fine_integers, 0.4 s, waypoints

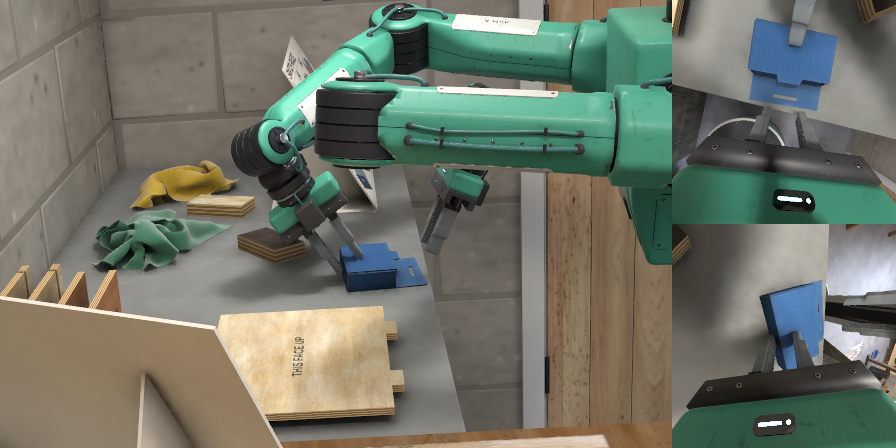R 537 -50 34, -52 -11 -85, -83 -18 53, 26. L 410 -78 48, 41 9 -91, 21 -98 0, 37. Base. Camera 322 1517 582, 14 -94 -30, -99 -12 -6
53731,-5029,3357,20713,-16798,-4848,2597,40958,-7842,4766,-30070,-3185,-6583,3711,0,0,0

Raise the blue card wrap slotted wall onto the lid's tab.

50567,-5719,2978,20733,-16808,-4833,2376,36823,-8800,1640,-29395,-3117,-8637,5011,2,4,-2
